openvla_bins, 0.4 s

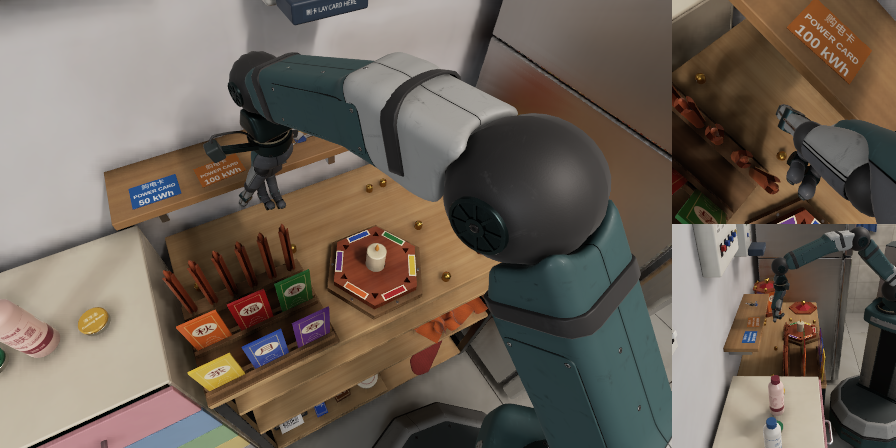R -93 -11 651, 28 91 31, -35 -21 91, 0, tips 62 97 79, 23 66 96, 4 67 101. Base. Camera 730, -1 -60 -80

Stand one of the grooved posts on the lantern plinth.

128 132 134 128 128 128 0 130 127 128 128 129 130 128 130 130 128 128 128
